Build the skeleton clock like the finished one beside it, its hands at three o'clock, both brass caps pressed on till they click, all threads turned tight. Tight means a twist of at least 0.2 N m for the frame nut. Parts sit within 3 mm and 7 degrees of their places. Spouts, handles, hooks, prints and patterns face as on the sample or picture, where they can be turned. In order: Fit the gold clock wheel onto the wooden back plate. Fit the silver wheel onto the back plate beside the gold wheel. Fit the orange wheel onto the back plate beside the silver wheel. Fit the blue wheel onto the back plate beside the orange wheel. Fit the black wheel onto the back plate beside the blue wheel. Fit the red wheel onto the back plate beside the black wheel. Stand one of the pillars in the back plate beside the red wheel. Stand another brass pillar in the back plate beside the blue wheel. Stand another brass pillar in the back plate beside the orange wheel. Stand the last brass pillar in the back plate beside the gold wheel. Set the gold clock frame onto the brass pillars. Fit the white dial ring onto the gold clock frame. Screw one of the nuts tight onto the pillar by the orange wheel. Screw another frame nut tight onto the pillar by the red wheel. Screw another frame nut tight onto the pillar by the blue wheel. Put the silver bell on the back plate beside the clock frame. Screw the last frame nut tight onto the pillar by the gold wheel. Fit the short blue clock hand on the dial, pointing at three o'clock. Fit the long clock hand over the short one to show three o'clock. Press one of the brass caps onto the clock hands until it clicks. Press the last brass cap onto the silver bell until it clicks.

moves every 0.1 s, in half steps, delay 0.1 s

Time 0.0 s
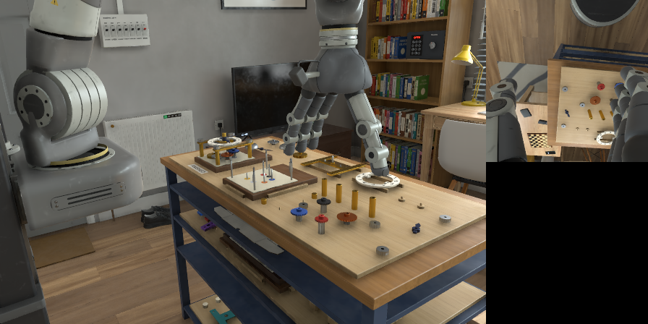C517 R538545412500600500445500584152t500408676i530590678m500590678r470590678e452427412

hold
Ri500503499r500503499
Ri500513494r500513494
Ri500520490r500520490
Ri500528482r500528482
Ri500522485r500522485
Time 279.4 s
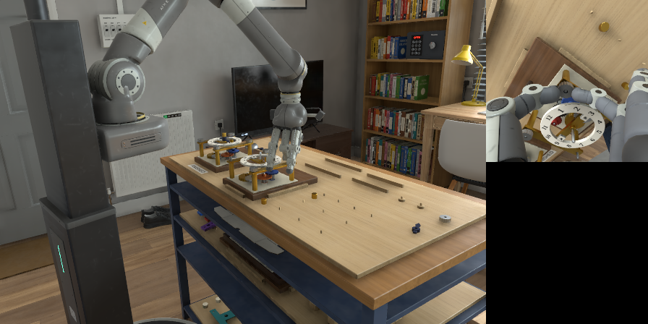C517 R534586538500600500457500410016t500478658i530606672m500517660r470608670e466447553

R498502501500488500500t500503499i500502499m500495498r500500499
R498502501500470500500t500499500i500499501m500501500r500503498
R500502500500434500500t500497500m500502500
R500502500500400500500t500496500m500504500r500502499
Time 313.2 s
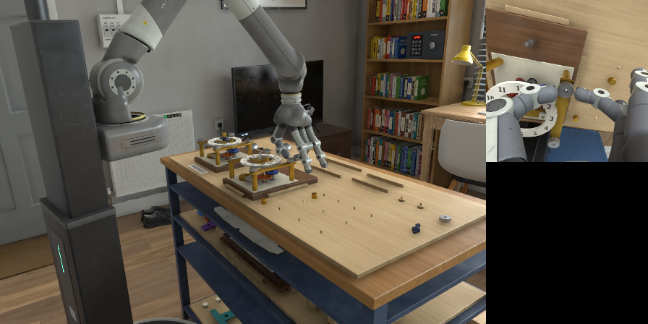C517 R535586538500600500562500422025t500474659i530604673m500522661r470595676e469443540

Rt500499499i500516488m500503500r500517490
Ri500512491m500501500r500516489
R500498500i500510492r500512490
R500484500i500506495r500511491
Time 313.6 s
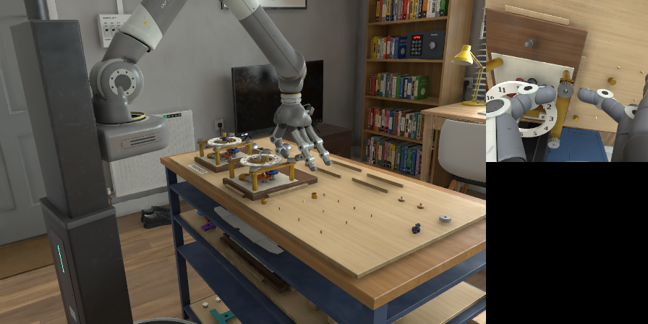C517 R535586538500600500562500422031t500472658i530622660m500526660r470618662e469443540

R499470503500494500500
R491466515500470500500i500502498
R481470530500446500500
R477478540500430500500
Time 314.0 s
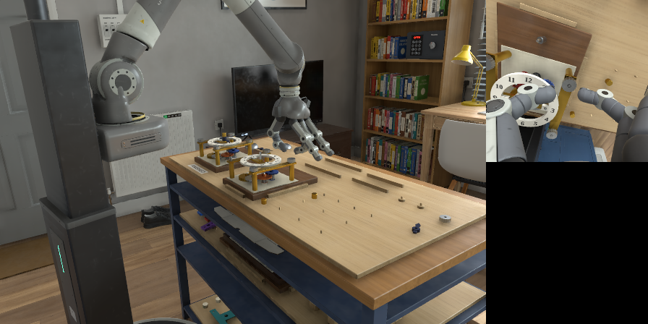C517 R533580540500600500574500433031t500472658i530624658m500526660r470624657e466440538

R476486541500424500500i500502498
R474492542500422500500i500503497
R475496544500420500500
R475498544498422501500
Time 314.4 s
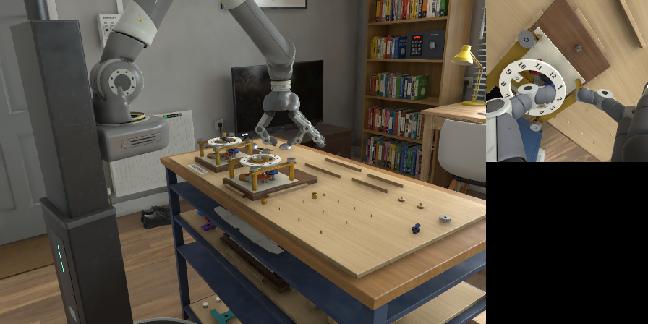C517 R527577551501600500600499493031t500472658i530622659m500526660r470624657e461436535

R475498544499422503500
R473498545501422502500
R474500542500424500500
R475502539500426500500
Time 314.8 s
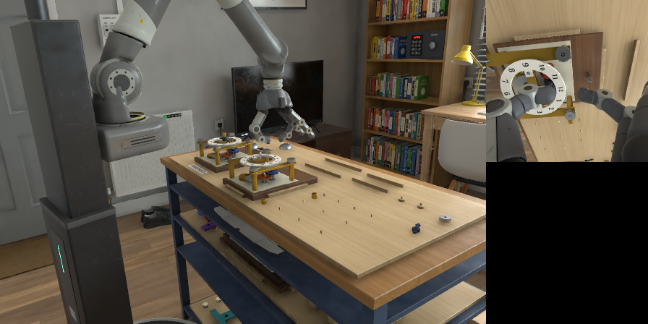C517 R522577560500600500586500551031t500472658i530622659m500526660r470624657e460435534

R476504538501430502500
R482506532501442502500
R487510525500454500500
R491516515500472500500
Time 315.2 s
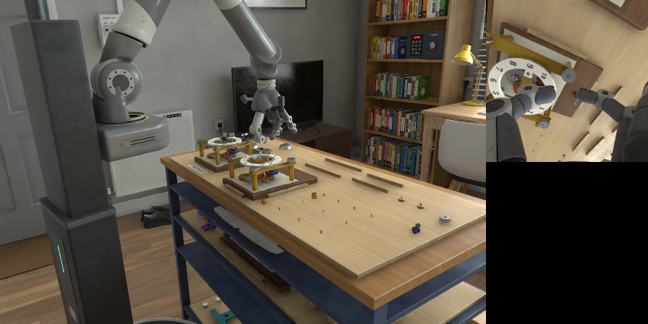C517 R518578568500600500554500584031t500472658i530622659m500526660r470624657e461435534

R494518509500488500500
R499510503502496499500
R500502500
hold
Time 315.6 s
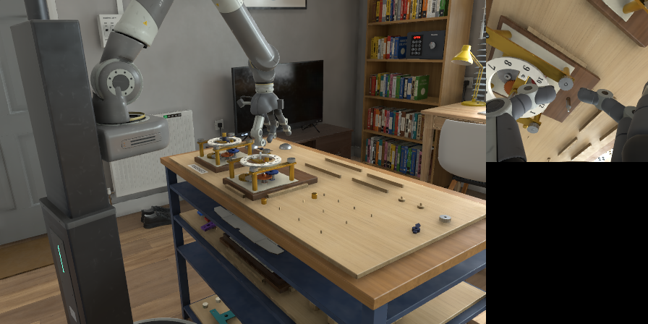C517 R517581569500600500549500587031t500472658i530622659m500526660r470624657e462436535

hold
R501510502t500503500i500502498m500497500
R501520502t500503499m500496498r500499501
R500522500t500503500m500498500r500501500
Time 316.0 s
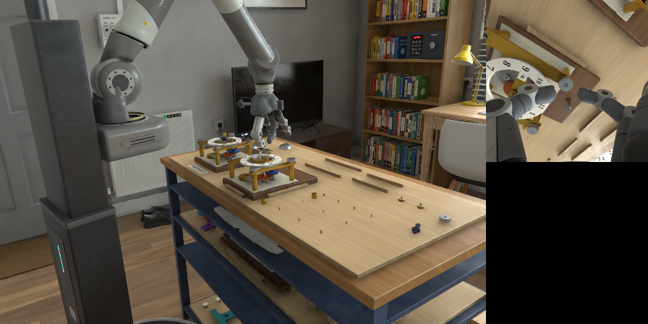C517 R517583569500600500549500587027t500473658i530622660m500524660r470624657e463437536

R500520500t500503499i500502498m500495498r500498502
R500514500t500501500i500503497m500500501r500500499
R500508500t500502499i500502498m500496499r500499501
Rt500499500i500505496m500502501r500503497
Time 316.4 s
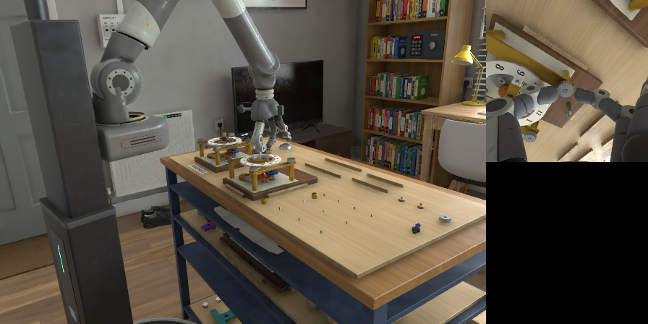C517 R517586569500600500550500587023t500475657i530620661m500521659r470622660e465439536

hold
Rt500499501r500503497
Ri500502498r500503497
Rt500504500m500496500r500503498
